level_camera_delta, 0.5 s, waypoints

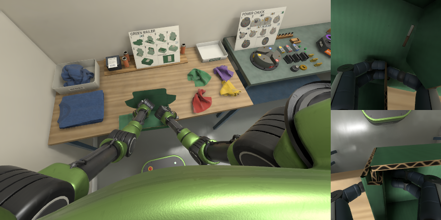R 23 985 369, -11 99 11, -98 -9 -18, 26, tips 0 -25 128, 12 19 130, -12 17 129. L -193 990 386, -4 100 9, -94 -1 -34, 0, tips 0 8 123, 12 -8 124, -12 -5 126. Base. Camera 1787, 0 91 42, 100 0 0

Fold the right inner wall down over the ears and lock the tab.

R501503500500500500508t500493503i500502500m500503501 L499514492499500501500t500492497i500506500m500505498 B500500500
